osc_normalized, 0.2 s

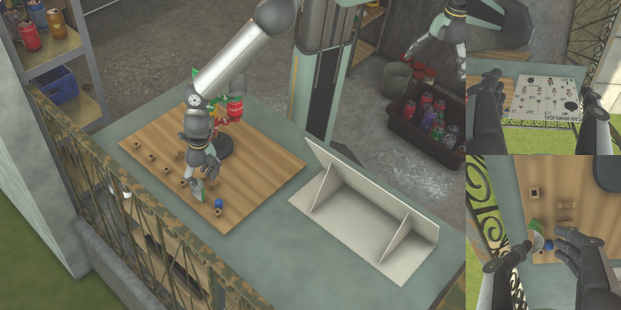R 350 -693 115, 0 0 -100, -39 92 0, 36, tips 0 -28 145, 23 26 147, 0 26 147, -23 26 146. L 482 -48 448, 0 0 -100, 93 37 0, 126, tips 0 76 145, 23 -74 147, 0 -74 147, -23 -74 147. Camera 1229 -950 1232, -62 25 -75, 38 92 0

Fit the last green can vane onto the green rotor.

[-0.001, 0.003, -0.130, -0.006, -0.004, 0.000, 0.56, 0.000, 0.018, 0.000, 0.000, -0.025, 0.000, 0.000, -0.025, 0.000, 0.000, -0.020, 0.000, 0.000, 0.000, 0.000, 0.000, 0.000, 0.000, -1.00, 0.000, 0.000, 0.000, 0.000, 0.000, 0.000, 0.000, 0.000, 0.000, 0.000, 0.000, 0.000]
